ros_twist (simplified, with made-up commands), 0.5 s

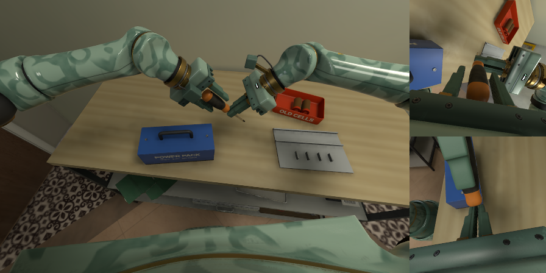R 461 -117 152, 1 67 -75, 100 1 3, 5. L 459 -68 198, 0 -70 -71, -1 -71 70, 47. Base. Camera 143 -6 521, 54 -5 -84, -9 -100 0

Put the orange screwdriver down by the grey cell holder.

right_twist: {linear: {x: 0.000, y: 0.000, z: 0.000}, angular: {x: 0.00, y: 0.00, z: 0.00}}
right_gripper: {position: 0.000}
left_twist: {linear: {x: 0.000, y: 0.024, z: 0.026}, angular: {x: 0.00, y: 0.00, z: 0.00}}
left_gripper: {position: 0.047}
cmd_vel: {linear: {x: 0.000, y: 0.000}, angular: {z: 0.000}}
